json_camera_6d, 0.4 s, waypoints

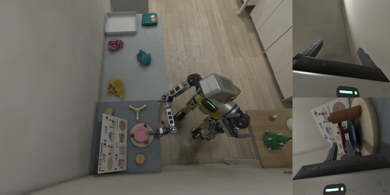R 20 304 1273, -99 12 2, 7 37 93, 26. L 508 146 781, 32 -25 -91, 49 87 -6, 110. Base. Camera 2233, -3 -37 -93
{"right": {"position": [0.020, 0.304, 1.273], "rotation": [-0.102, -0.922, 0.372, 0.068, 0.367, 0.928], "gripper": 0.026}, "left": {"position": [0.508, 0.146, 0.781], "rotation": [-0.812, 0.422, -0.403, 0.485, 0.872, -0.065], "gripper": 0.110}, "base": [0.000, 0.000, 0.000]}

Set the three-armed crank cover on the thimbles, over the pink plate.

{"right": {"position": [0.040, 0.303, 1.272], "rotation": [-0.102, -0.923, 0.372, 0.064, 0.367, 0.928], "gripper": 0.026}, "left": {"position": [0.508, 0.145, 0.781], "rotation": [-0.812, 0.422, -0.403, 0.486, 0.872, -0.065], "gripper": 0.110}, "base": [0.000, 0.000, 0.000]}
